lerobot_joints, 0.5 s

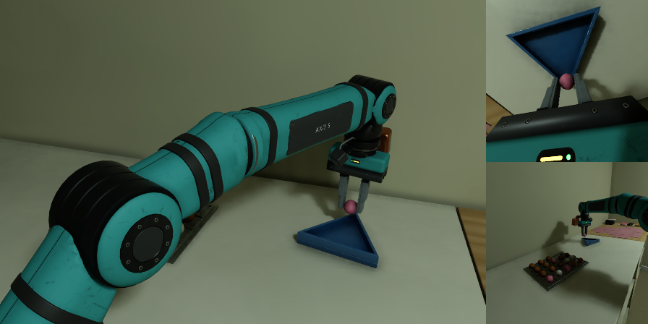R joints 9 41 50 0 89 -16, 1023 -157 68, 0 0 -100, -11 99 0, 28. Camera 166 -444 558, 76 49 -42, 56 -83 5
{"j1.pos": 9.3, "j2.pos": 40.7, "j3.pos": 50.0, "j4.pos": 0.1, "j5.pos": 89.1, "j6.pos": -15.6, "grip.pos": 25}

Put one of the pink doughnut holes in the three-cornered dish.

{"j1.pos": 9.6, "j2.pos": 41.3, "j3.pos": 49.5, "j4.pos": -0.1, "j5.pos": 88.9, "j6.pos": -16.0, "grip.pos": 25}
